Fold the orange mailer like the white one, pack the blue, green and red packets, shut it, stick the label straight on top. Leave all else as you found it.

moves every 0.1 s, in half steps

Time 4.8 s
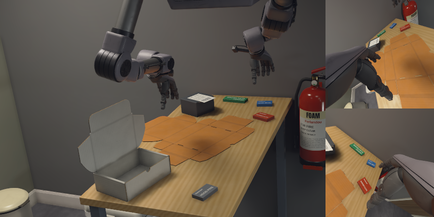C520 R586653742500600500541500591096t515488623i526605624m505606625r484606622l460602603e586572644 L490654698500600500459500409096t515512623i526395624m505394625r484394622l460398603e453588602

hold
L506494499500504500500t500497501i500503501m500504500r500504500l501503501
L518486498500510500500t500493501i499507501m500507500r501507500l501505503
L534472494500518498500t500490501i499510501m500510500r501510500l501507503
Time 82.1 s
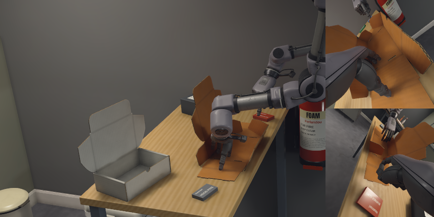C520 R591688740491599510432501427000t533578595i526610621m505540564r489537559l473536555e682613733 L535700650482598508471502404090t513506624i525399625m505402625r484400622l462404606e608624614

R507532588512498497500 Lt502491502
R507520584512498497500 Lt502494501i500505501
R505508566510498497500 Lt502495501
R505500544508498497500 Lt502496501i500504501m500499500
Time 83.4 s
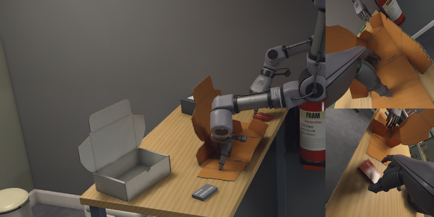C520 R592693760494598519434510426083t523503626i528625611m505579614r488557605l472544591e678610746 L535700650482598508471503404091t513506624i525399625m505402625r484400622l462404606e608624614

Rt489442480i501509491m500569500r492587511l481589505
Rt495474485
Rt498488490m500513493
Rr499506496l499506493
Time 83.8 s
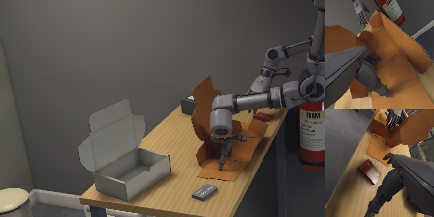C520 R592693760494598519434510426096t516463608i529632604m505632606r481631603l455623584e678610746 L535700650482598508471503404091t513506624i525399625m505402625r484400622l462404606e608624614

Rt499506503i500499501m500501501r500500501l500498503 Lt502496501
R502508500t499504503i499496505m500496505r500496504l501495506 Li500503501
R502518496t500505504l501496505 Lt502495501
R501524492i499495505m500494505r501495504l501497503 Li500504501
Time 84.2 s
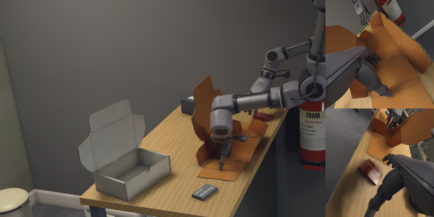C520 R591695759494598519434510426096t515468611i529628609m505629610r482628607l456620589e677611745 L535700650482598508471502404091t514506624i525399625m505402625r484400622l462404606e608624614

R501526492t500499499m500497502r500496503
R499526492t500503502i500497502l500499501
R499524492t500500499m500499501r500501500l500501499
R499516490t500501500i500498501r500500501l500500501
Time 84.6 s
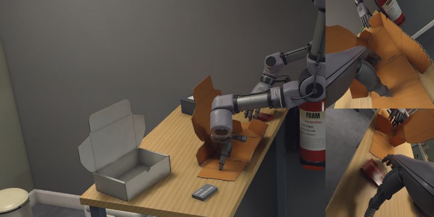C520 R591701757494598519434510426096t515469611i528625611m505626612r482625609l457619589e675614740 L535700650482598508471502404091t514506624i525399625m505402625r484400622l462404606e608624614

R497508488m500498502
R497504488i500499501 Lt502496501
R499502490r500499500 Li500503501
hold
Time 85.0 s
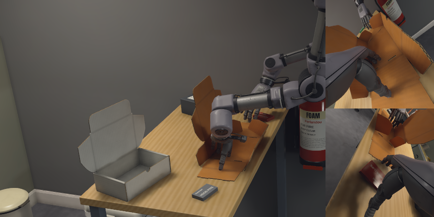C520 R589701755493598519434510426096t515469611i528619614m505624614r482624610l457618590e673615738 L535700650482598508471503404091t514507624i525400626m505402625r484400622l462404606e607624614

Li500503500
Ri501506497
Ri501507497 Lt501495501
Ri501507496 Lt502496501
Ri501508496
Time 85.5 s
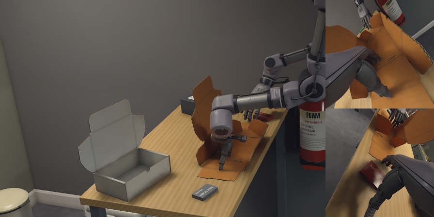C520 R589701755493598519434510426096t515469611i528620614m505624614r482624610l457618590e673615738 L535700650482598508471503404092t513507624i525400625m505402625r484400622l462404606e607624614

R502502496i501508495 Lt502496501i500502501
R501492494i501509495 Lt502497501
R501480492498500500500i501509494
R499472490494498505500i501511493
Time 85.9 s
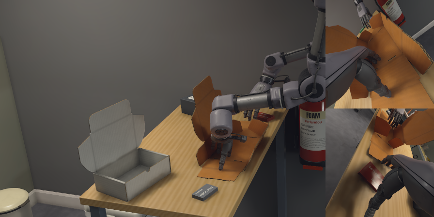C520 R589698754493598518434509426096t515469611i528619615m505624614r482624610l457618590e674615738 L535700650483598508471503404092t513507624i525400625m505402625r484400622l462404606e607624614

R497470486491498507500
R494472481489498509500i501512492 Lt502495501
R492476477487498509500i502514492 Li500502500
R492482477489498507500i502515491
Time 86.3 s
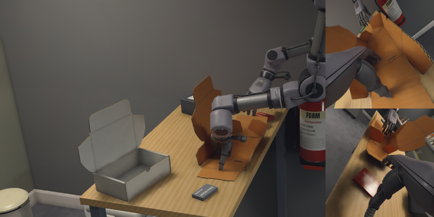C520 R588692752486598511434499425096t515469611i527618615m505624614r482624610l457618590e678612742 L535700650483598508471503404092t513508624i525401625m505402625r484400622l462404606e607624614

R496486482494498505500i502517490
R504496502500500500500i502516490 Lt502495501
R515508525506500495500i501512492
R520516536506500495500i500497502 Lt502497501i500502501
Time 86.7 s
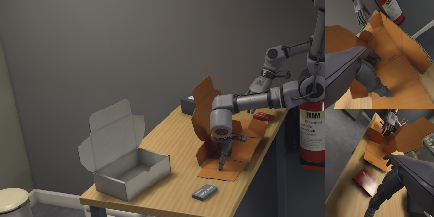C520 R589692754486598511435499424096t515469611i529635605m505624614r482624610l457618590e678610745 L535700650482598508471502404091t513507624i526399624m505402625r484400622l462404606e608624614

R517522532i499490506
R510516517i499490506
R507506507
Ri500498502
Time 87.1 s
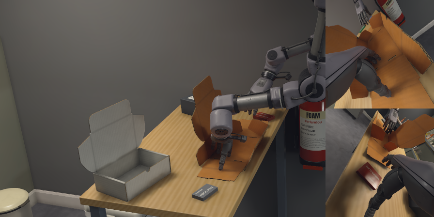C520 R590695757486598511435499424096t515469611i528624612m505624614r482624610l457618590e678609747 L535700650482598508471502404091t513507624i525399625m505402625r484400622l462404606e608624614

hold
R502502502502500498500
R504510500506502495500
R504522500509502493500
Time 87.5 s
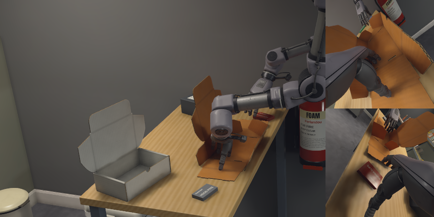C520 R591696757489598514434503425096t515469611i528624613m505624614r482624610l457618590e677610746 L535700650482598508471503404091t513507624i525399625m505402625r484400622l462404606e608624614

R501528494509502491500
R497528488507502493500
R496510482498500502500
R492486481485496514500
